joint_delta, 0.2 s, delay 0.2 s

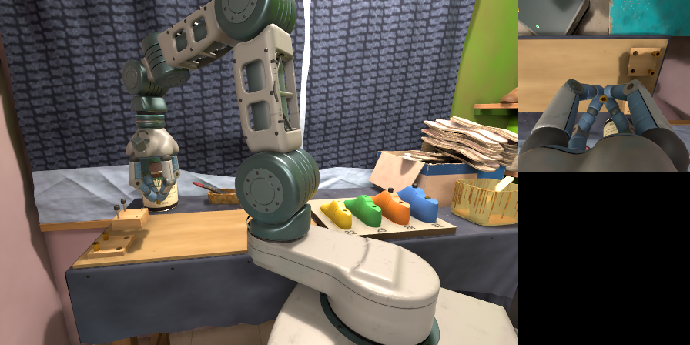R joints 1 -2 2 112 -1 66 6, 548 6 126, 0 1 -100, 100 -7 0, 6, tips 0 -13 156, 12 0 156, 0 12 156, -12 0 156. Torso joints 447. Base. Camera 55 339 324, 51 -82 -25, -85 -53 1

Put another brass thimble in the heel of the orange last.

R601520441541506522371494t500509496i485500492m500485492r515500492 B500500500
